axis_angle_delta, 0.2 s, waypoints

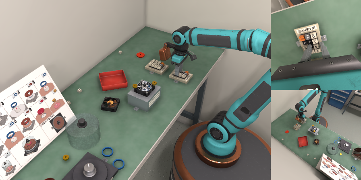R 383 -7 850, 0 0 -100, -16 99 0, 30. Base. Camera -305 1113 1817, 51 -57 -65, -75 -67 -1

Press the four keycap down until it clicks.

position: -0.1 1.6 0.4
base: 0.0 0.0 0.0
